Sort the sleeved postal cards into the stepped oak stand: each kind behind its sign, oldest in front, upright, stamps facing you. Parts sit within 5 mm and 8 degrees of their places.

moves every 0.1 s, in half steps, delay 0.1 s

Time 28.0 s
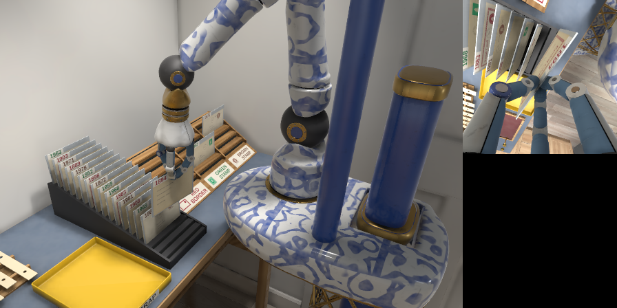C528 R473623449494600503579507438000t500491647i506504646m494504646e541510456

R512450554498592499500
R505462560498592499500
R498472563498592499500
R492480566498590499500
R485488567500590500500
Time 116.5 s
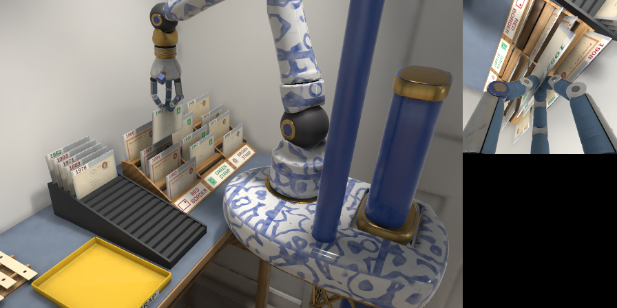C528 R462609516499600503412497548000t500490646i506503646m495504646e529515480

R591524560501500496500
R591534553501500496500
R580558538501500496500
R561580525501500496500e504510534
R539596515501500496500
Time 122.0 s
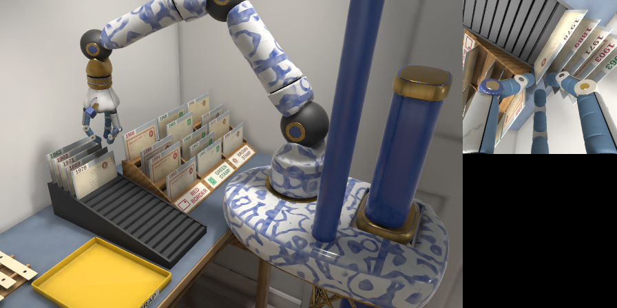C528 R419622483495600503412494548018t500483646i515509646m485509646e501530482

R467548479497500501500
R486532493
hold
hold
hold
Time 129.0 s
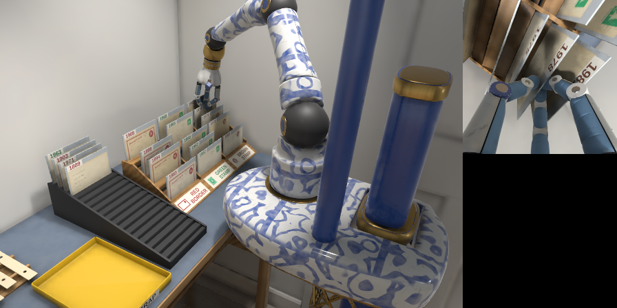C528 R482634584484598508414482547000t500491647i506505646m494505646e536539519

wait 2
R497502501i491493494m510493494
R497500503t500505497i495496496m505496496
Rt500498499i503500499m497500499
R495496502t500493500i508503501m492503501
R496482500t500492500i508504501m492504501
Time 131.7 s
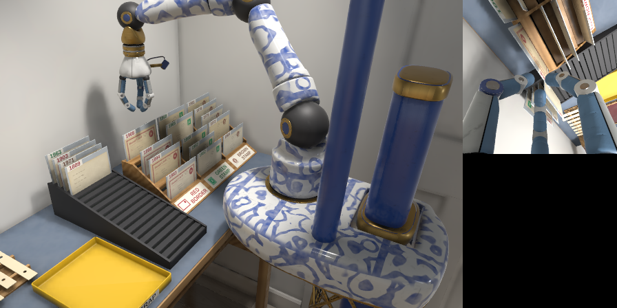C528 R435610513501600495510495401018t500483646i515509646m485509646e515535506

R433518417503416503500
R432526419503420503500
R434534420503426503500
R437546423504440506500
R447556431502456505500
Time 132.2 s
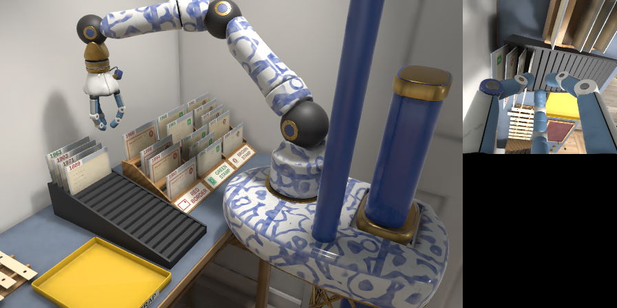C528 R418616492502600498575498434018t500483646i515509646m485509646e498545502

R463560452502474505500
R478554473500488504500
R492534488500496504500
hold
hold
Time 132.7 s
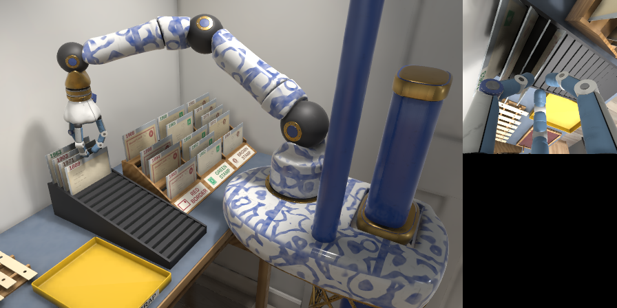C528 R409629480499600500588501453018t500483646i515509646m485509646e488552498

hold
R503512497505502508500e511494511
R505524493509500516500t500502500i499499500m501499500e519484511
R509524493506500513500t500503499i496498498m504498498
R508518495t500502500i499499500m501499500
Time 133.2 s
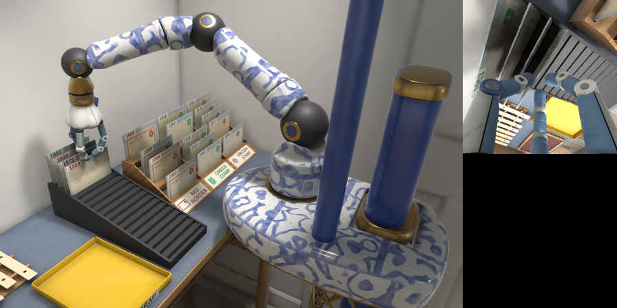C528 R409632480492600504588508452018t500483646i515509646m485509646e491551499

R505514498t500504500i497498500m503498500
R505512498
R503508499t500504500i497498500m503498500
Rt500504500i496498500m503498500
R497498501t500504500i496498500m503498500
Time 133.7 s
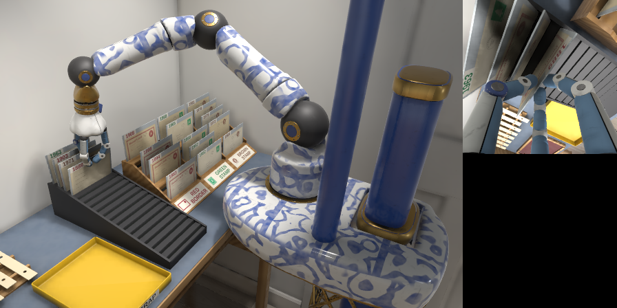C528 R411636479490599504587510452009t500488646i511506646m489506646e491550500

R499494502t500501500i496498500m504498500
R500490500t500499500i501500500
R500484500t500503498i498498498m502498498
R503468499t500507497i494496496m505496496
R504452500500504500500t500510495i490493494m508495494
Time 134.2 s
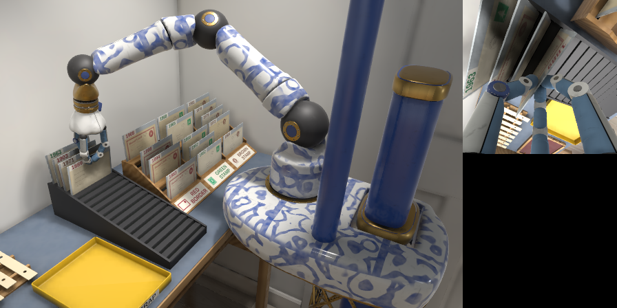C528 R411634479490599504587510452004t500489647i508505646m493505646e492550499

R517428500498520499500m509494495
R532414501498540499500t500509496
R544420502498562499500m508495495
R550438504496578499500
R552454504496588499500
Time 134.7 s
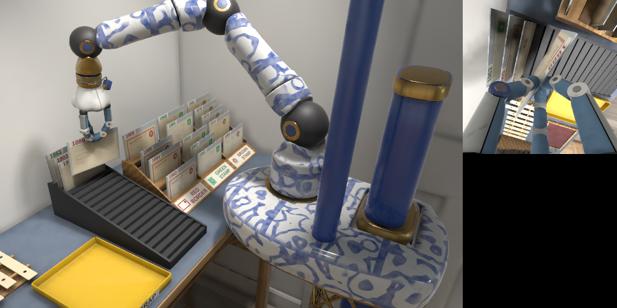C528 R416616479492599506571510431000t500491646i506505645m494505645e499538496

R555462506496590499500e541456477
R557470508498588499500e542460479
R560476510498588499500
R562482511498590499500
R562486511496588499500
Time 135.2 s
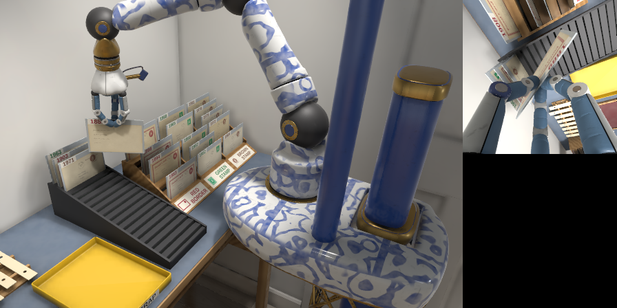C528 R431607481497600508500508400000t500491646i506505645m494505645e511526489

R563490515497588501500
R562494517497588501500
R562500521497590501500
R559506524498588499500
R555514529500588500500
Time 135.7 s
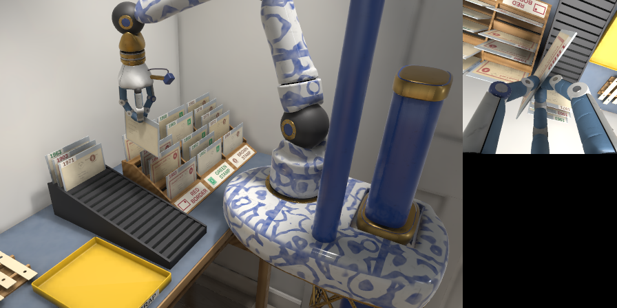C528 R447605485501600506428505431000t500491646i506505645m494505645e524517480

R552522532499588502500
R544532536499588502500
R537540537500588500500
R530554539502586501500
R526568538503582503500
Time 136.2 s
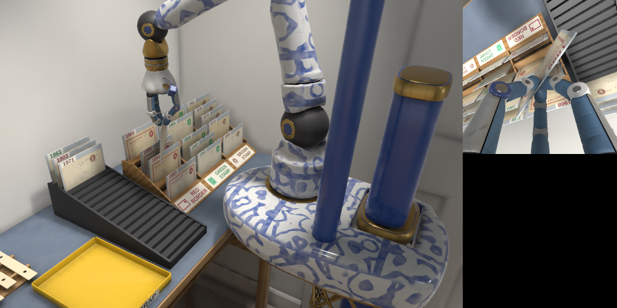C528 R460612494504600503400504503000t500491646i506505645m494505645e529514476

R520582533503560503500
R514588526502536501500e473522543
R507574515502516501500
R504554506
R501528498
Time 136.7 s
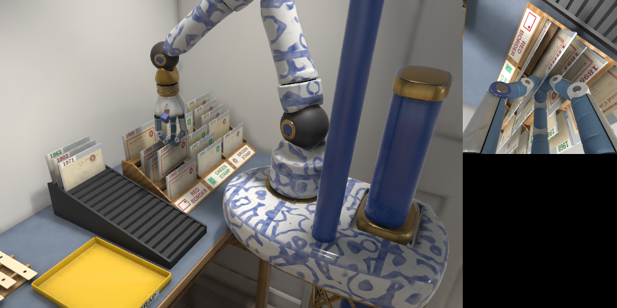C528 R465632501504600503413502548000t500491646i506505645m494505645e524518484

hold
R500500500
hold
hold
R502502501496500499500
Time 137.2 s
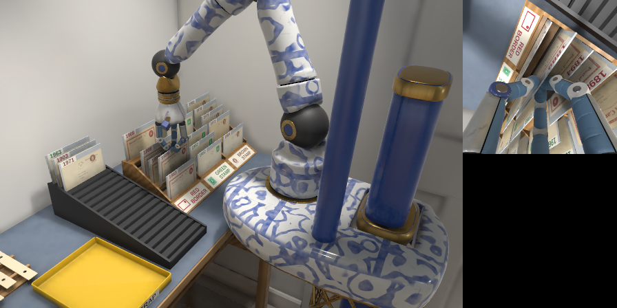C528 R465636501504600503412502548000t500491646i506505645m494505645e522519485

R502506501493500495500
R501512503
R499516502
R499514497
R497510497
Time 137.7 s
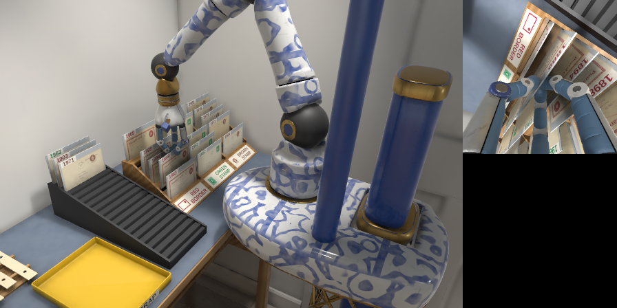C528 R465639501506600500413505548000t500491646i506505645m494505645e521521488

R496510500
R496512505499500504500
R499512508500500513500
R503512510502500522500
R502516507506500524500
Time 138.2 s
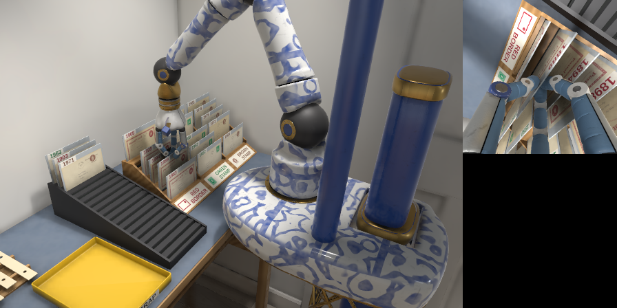C528 R464642502500600500412500548000t500491646i506505645m494505645e520522489

R500522504509500521500
R499524502510500519500
R500518500509500516500
R501510498507500511500
R498502499502500505500
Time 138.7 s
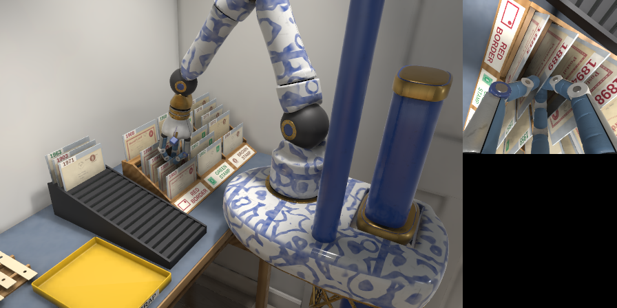C528 R464647503483598507414482548001t500491646i506505646m494505645e522520487

R498500499
hold
Rt500508496
R499500502t500504497i495496496m504496497
R497500501t500497499i503500499m497500499
R497498501t500493500i508503501m492503501
R497494501t500492501i509504502m491504502
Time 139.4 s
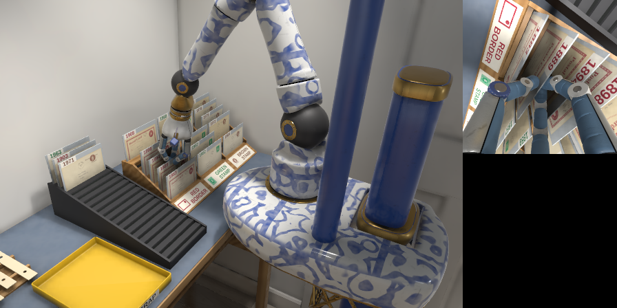C528 R463647503482598508414481548002t500490646i507505645m493505645e522520486

R499482502t500493501
R500466500t500497501i503502501m497501501
R494442498499500497500t500501500i501500500
R485424494t500501500
R466416487499500497500
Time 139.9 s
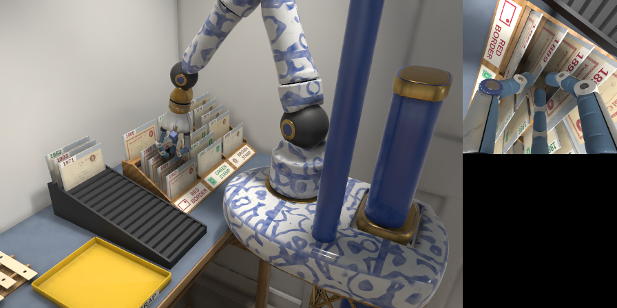C528 R463640503483598507414481548019t500482647i515509647m485508647e526517484

R445420481498500495500
R424434474498500495500
R411452469498500495500
R406466467498500495500
R401478467497500497500
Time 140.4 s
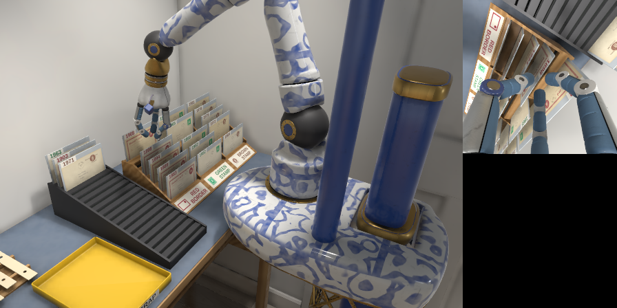C528 R448621498486599506413485548018t500483647i515508647m485508647e525517480

R399486468497500497500
R399490468499500497500e422548520
R399494468499500497500
R400502471499500497500
R404520472499498497500
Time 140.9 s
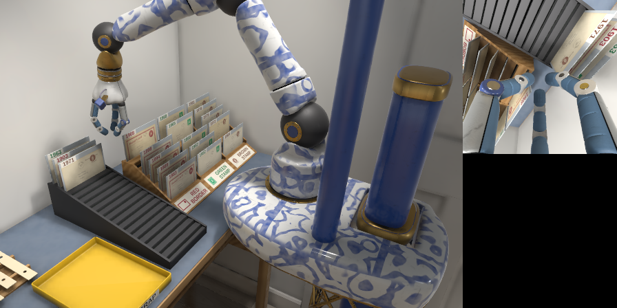C528 R422617489491600504413490548018t500483647i515508647m485508647e505528485

R410536477499500497500
R435546484498500499500
R462546492500500500500
R486530497
hold
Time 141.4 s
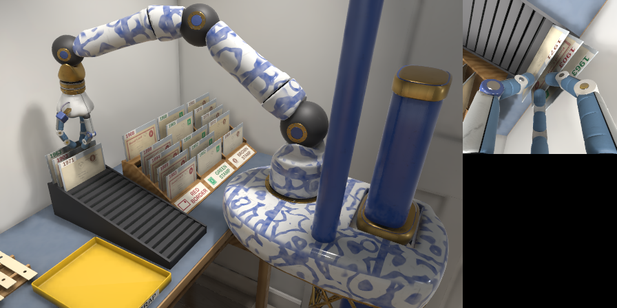C528 R403626484495600502413494548018t500483647i515508647m485508647e486545483

hold
hold
hold
hold
R499514504
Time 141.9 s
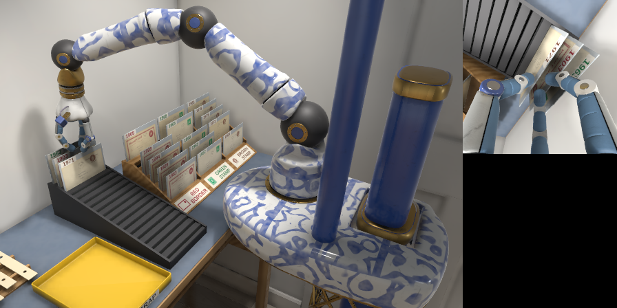C528 R402628483494600503413493548018t500483647i515508647m485508647e485546483

R498528506t500501500i499500500m501500500
R501530503t500504499i495497498m505497498
R507522498t500503500i498499500m502499500
R510516497t500505500i496498500m504498500
R508512496t500504501i497498501m503498501
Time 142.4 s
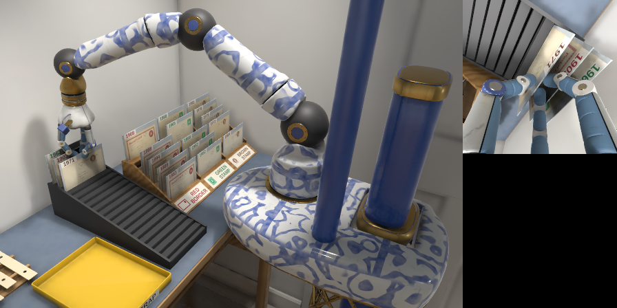C528 R403634484494600503412493548012t500486646i512507646m488507646e485547484

R505506498t500505500i496498500m504498500
Rt500505500i495497500m505497500
R503498499t500501500i495497500m505497500
R501496498t500500499i500500499m505497499
R500492500t500504498i497498498m503498498
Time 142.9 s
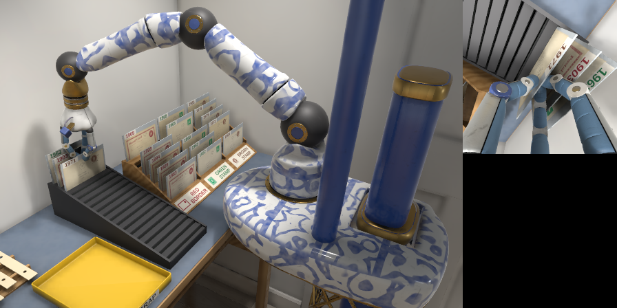C528 R404635483494600503413493548004t500489648i508505648m492505648e485547484

R500484500t500508496i493496495m506496495
R502468501t500511495i489493494m509494493
R504452501t500511495i489493493m511493493
R514434514
R526422527499500497500
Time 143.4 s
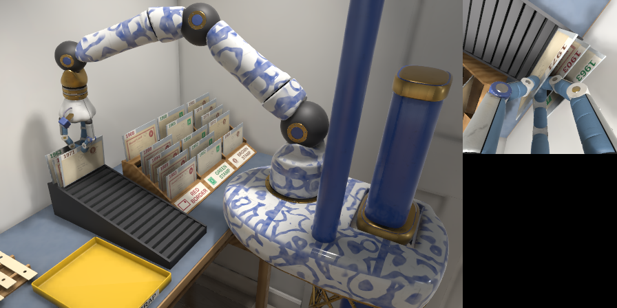C528 R404627483494600503413493548000t500491647i506505646m494505646e487544483

R541420543
R551424553
R558432562501500498500e555460523
R564438569501500496500
R569450573
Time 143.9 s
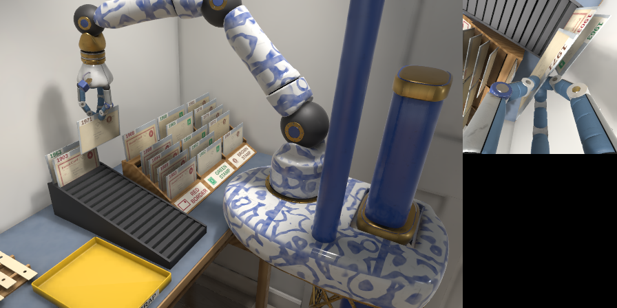C528 R416607497495600503412494548000t500492647i506505646m494505646e499534487

R573462574
R576474577500500496500
R577482580
R577488580
R579494579
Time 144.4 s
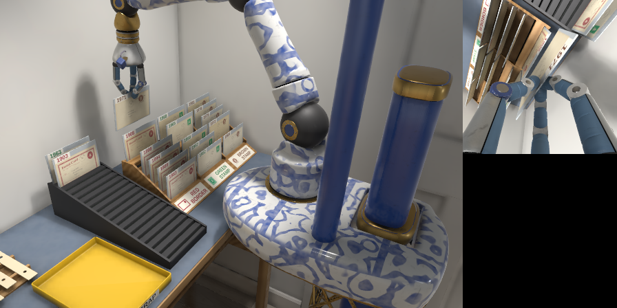C528 R436600517497600503412496548000t500492647i506505646m494505646e513526491

R580500577501500496500
R577504578e540492517
R578506576
R580508577501500498500
R581510575500502496500
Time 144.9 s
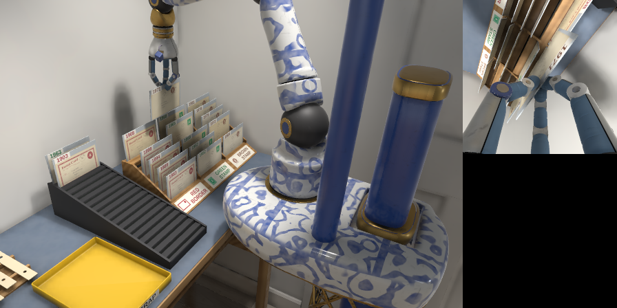C528 R456600537498600503412497548000t500492647i506505646m494505646e526522494

R581514575
R581516573
R585516570501500498500
R585518568501500496500
R587522565
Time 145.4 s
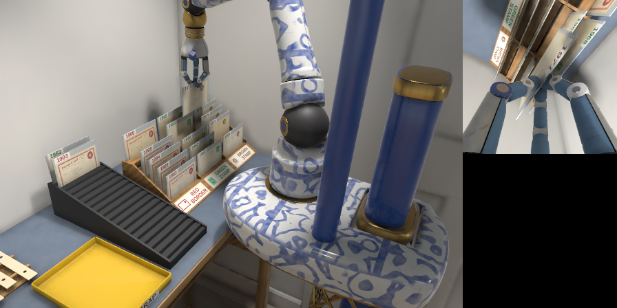C528 R478604557500600503412498548000t500492647i506505646m494505646e534522498

R587530558e535508522
R585542551501500498500e534510523
R573564538501500496500e525514524
R553584524
R534594513
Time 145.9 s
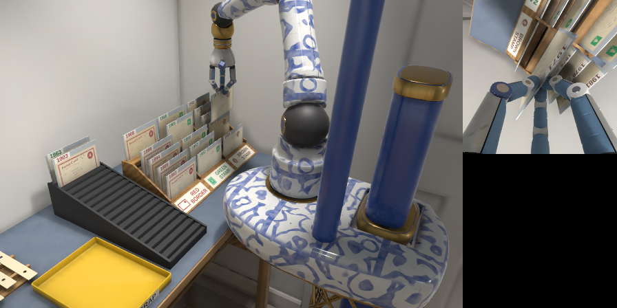C528 R499616570502600503412500548000t500492647i506505646m494505646e541525505

R519592505501500498500
R508576501
R503554499
R500528500
hold
